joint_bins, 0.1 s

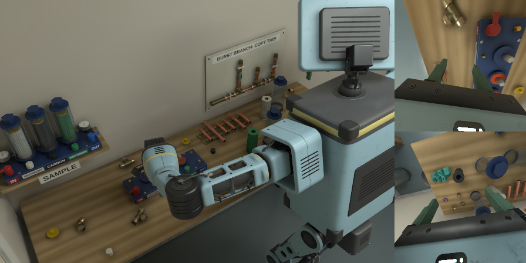R joints 109 65 -87 113 -82 99 -131, 402 -331 272, 0 1 -100, 0 100 1, 110. L joints 81 88 -86 104 85 -76 -89, 346 534 100, 0 2 -100, 96 -26 -1, 60. Torso joints 508. Base. Camera -504 876 1190, 64 -39 -67, -54 -84 -2

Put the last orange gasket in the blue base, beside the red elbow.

128 128 128 128 128 128 128 255 123 135 126 146 122 133 130 139 128 128 128 128
